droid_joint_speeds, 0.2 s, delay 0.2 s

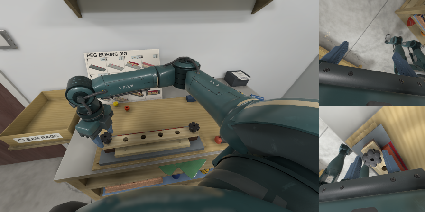R joints 84 22 -87 101 -95 92 -141, 424 -39 109, 0 0 -100, 63 -78 0, 52. L joints 48 113 -31 107 110 -103 5, 271 514 289, 0 0 -100, 0 -100 0, 110. Torso joints 422. Base. Head -36 42. Camera 97 -49 497, 60 -44 -67, -59 -81 0

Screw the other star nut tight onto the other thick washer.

[0.00, 0.00, 0.00, 0.00, 0.00, 0.00, -0.02, 0.73, 0.00, 0.00, 0.00, 0.00, 0.00, 0.00, 0.00, 0.00, 0.000, 0.000, 0.000, 0.00, 0.00, 0.00]
